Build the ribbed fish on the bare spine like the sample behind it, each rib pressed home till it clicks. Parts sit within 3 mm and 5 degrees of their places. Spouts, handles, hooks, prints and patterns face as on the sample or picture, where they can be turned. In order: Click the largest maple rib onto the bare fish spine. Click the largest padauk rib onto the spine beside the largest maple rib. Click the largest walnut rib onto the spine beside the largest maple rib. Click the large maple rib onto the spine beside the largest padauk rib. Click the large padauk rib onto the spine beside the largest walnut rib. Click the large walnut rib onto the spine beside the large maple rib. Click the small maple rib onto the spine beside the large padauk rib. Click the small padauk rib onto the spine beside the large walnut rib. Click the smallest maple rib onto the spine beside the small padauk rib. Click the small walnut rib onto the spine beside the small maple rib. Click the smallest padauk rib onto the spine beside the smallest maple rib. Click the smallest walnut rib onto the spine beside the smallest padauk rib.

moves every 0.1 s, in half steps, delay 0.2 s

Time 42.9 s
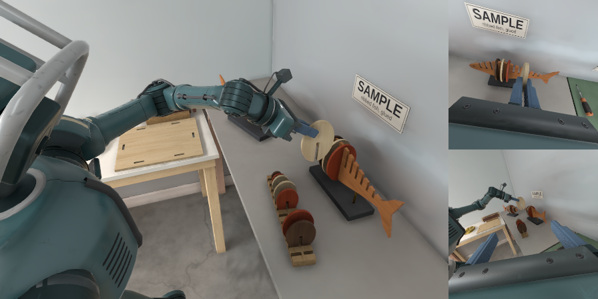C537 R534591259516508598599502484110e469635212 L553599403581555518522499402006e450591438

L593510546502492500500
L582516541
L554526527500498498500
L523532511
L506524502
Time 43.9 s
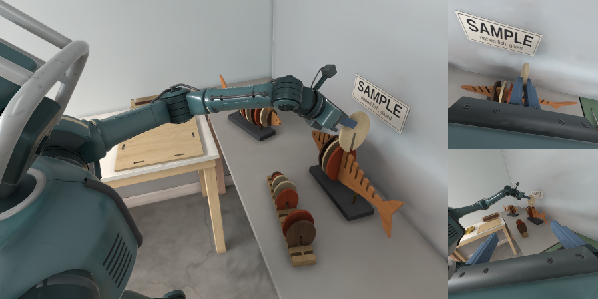C537 R534591259516508598599502484110e469635212 L573605413581555522526499404006e461592428

L498548500
L498560500
L500560500
L500552500
L500540500
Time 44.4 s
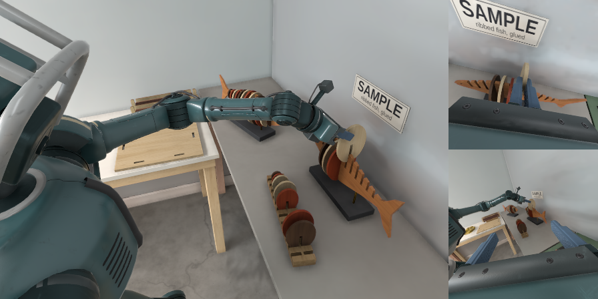C537 R534591259516508598599502484110e469635212 L573619413581555522526499404006e460598429

L500528500500500502500
L500516502
hold
hold
hold
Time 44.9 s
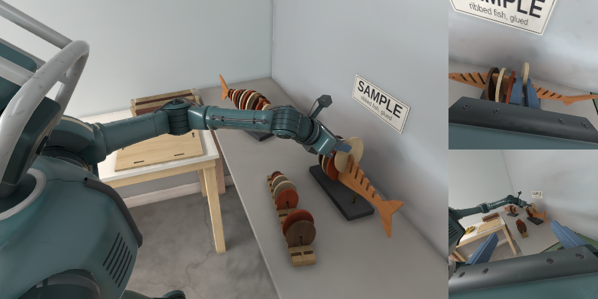C537 R534591259516508598599502484110e469635212 L573624413580555522526499404006e459601428

hold
L500520500
L500540500
L500552502
L500546502
L498538500
L500530500
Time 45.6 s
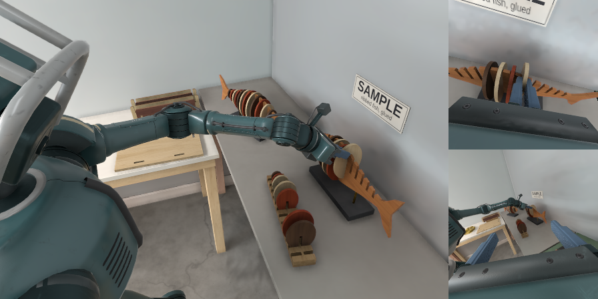C537 R534591259516508598599502484110e469635212 L573632413581555522526500403007e459606428

L498530500500500504500
L498548500497500510500
L498564500497500516500
L496576500497500518500
L496580502
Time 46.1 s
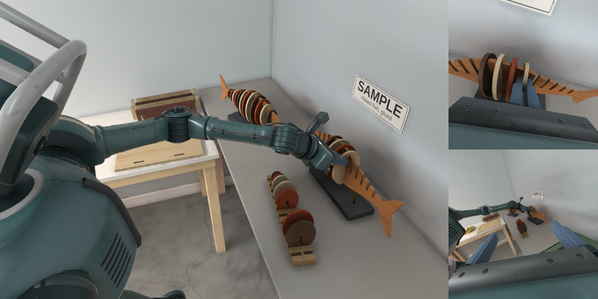C537 R533591259516508598599502484110e469635212 L573635413581555522526500404006e459607427

hold
hold
hold
L498544500498500508500
L498522500500500502500
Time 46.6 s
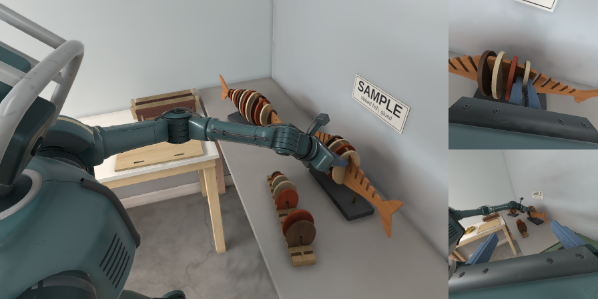C537 R533591259516508598599502484110e468635212 L573637413580556522527500404007e459607426

L500506500500500500500
L500494500500500498500
L500492500
L500492500502500496500
hold
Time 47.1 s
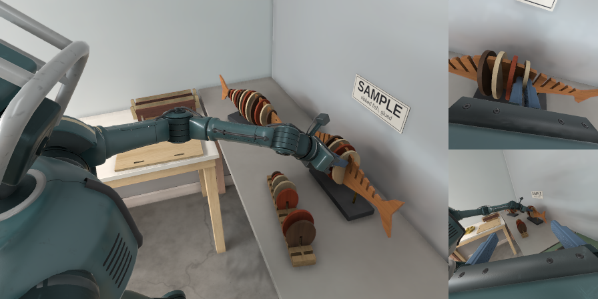C537 R534591259516508598599502484110e469635211 L573637413580556522527500404007e459607427

hold
L500492500500500496510
L500492500500500496507
hold
hold
L498500500
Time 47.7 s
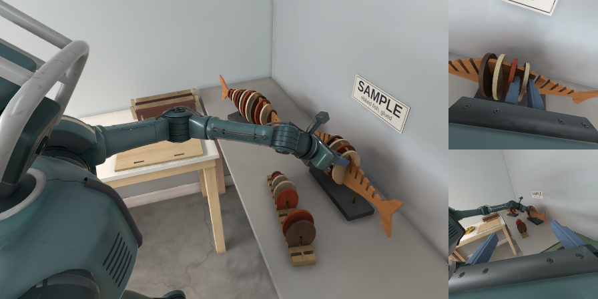C537 R534591259516508598599502484110e469635212 L573635413581555522527499404014e458607427

L494486498
L492470498
L488454497
L480446493
L467450480
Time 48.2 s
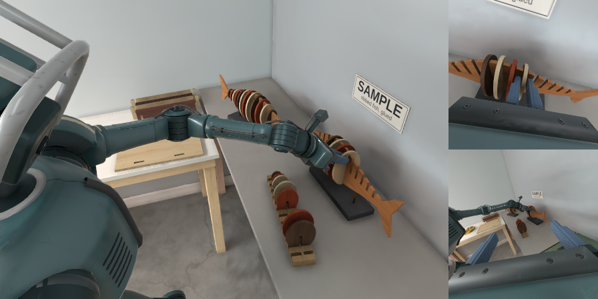C537 R534591259516508598599502484110e469635212 L572631413581555522527500404014e458605429

L454462465500502500500
L439478448500506502500
L428490438500508502500
L424496431500510500500
L424500431500510500500
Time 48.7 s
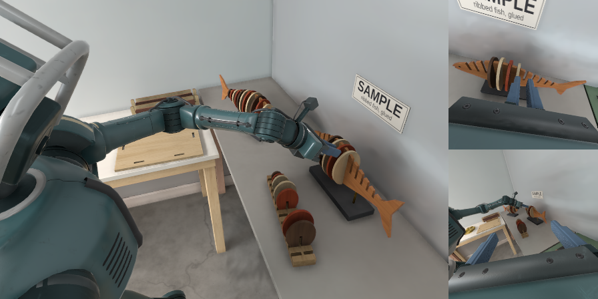C537 R534591259516508598599502484110e469635212 L560621403581555520524500403014e452602434

L424504431500508500500
L424508429500508502500
L426514429500510502500
L430522432500510502500
L442540438500508500500
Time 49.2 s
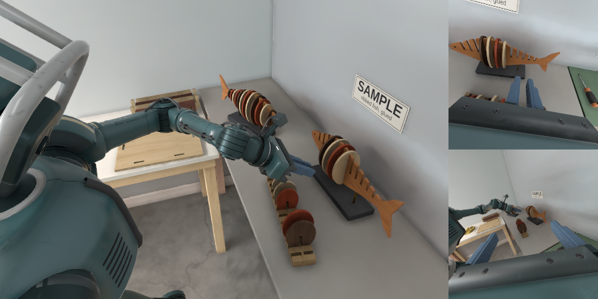C537 R534591259516508598599502484110e469635212 L537622383583555512515500401014e449605436

L459554447500506500500
L482554469
L499542488
L504524498
hold
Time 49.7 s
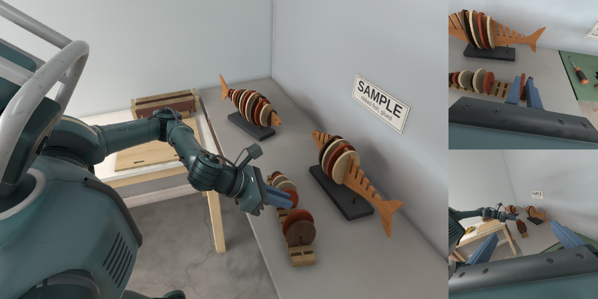C537 R534591259516508598599502484110e469635212 L528633372583555509510500401014e449612434

hold
hold
L502512500498502500500
L506524498
L510538501
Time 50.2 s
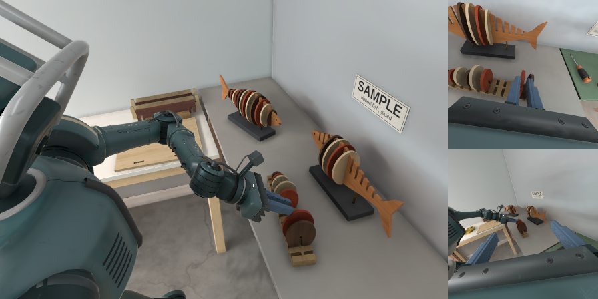C537 R534591259516508598599502484110e469635212 L529635372583555508510500400014e448613434

L514542501
L512540501
L508530500
L504516500
hold
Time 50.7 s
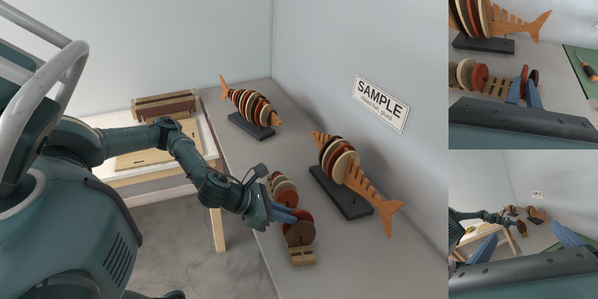C537 R534591259516508598599502484110e469635212 L531645372583555508510499400014e447617432

hold
L500500500500500500486
hold
hold
hold
hold
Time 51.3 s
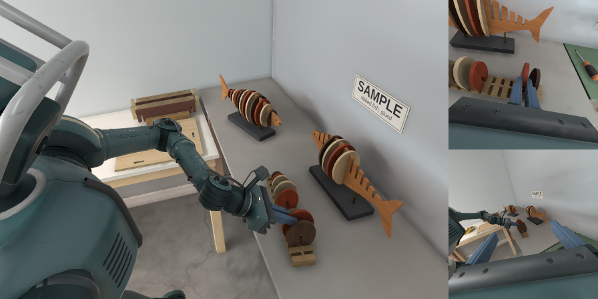C537 R534591259516508598599502484110e469635212 L532646372583555508510499400007e447618432

hold
L500496500
L500482500
L500464500
L500446500
L502432502
L504418506500498500500
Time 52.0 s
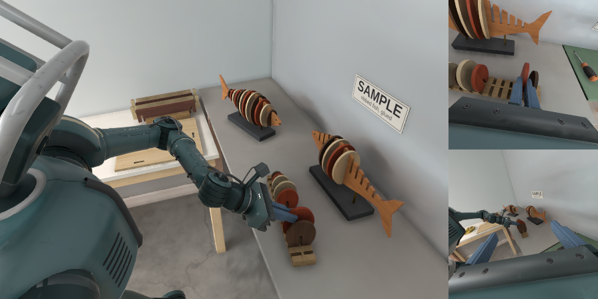C537 R534591259516508598599502484110e469635212 L532639372583555508510499400007e448614433

L507406512
L513402523500496500500
L520406537500494500500
L531418556500492500500
L538430570500492500500
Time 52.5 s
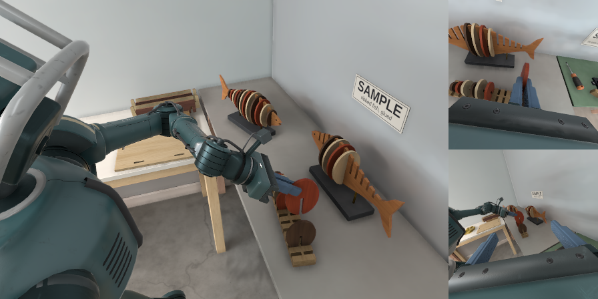C537 R534591259516508598599502484110e469635212 L534617376583555509512499401007e452601435

L545446581500492498500
L549462587500494498500
L551478593502494500500
L551488593502494500500
L553496593500492498500
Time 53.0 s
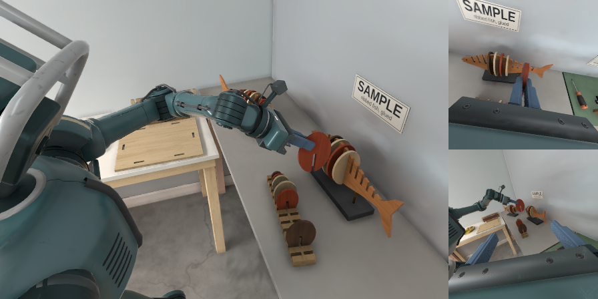C537 R534591259516508598599502484110e469635212 L545602396582555515518499402006e448594439

L552500595500492498500
L551502593500494500500
L551504593500494500500
L549508587502494498500
L545514579
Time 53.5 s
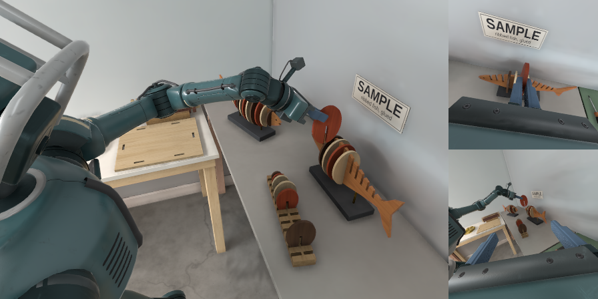C537 R534591259516508598599502484110e469635212 L560601425581556520525499403006e449593439

L529524552
L513530523500500500500
L504522504
hold
hold
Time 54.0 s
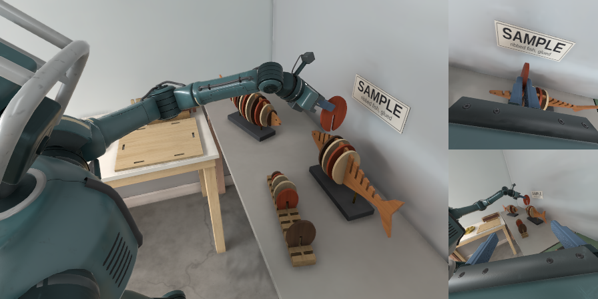C537 R534591259516508598599502484110e469635212 L567607437581555522526500404006e451595437

hold
L498512496
L496524496498500500500
L498544498
L500558500
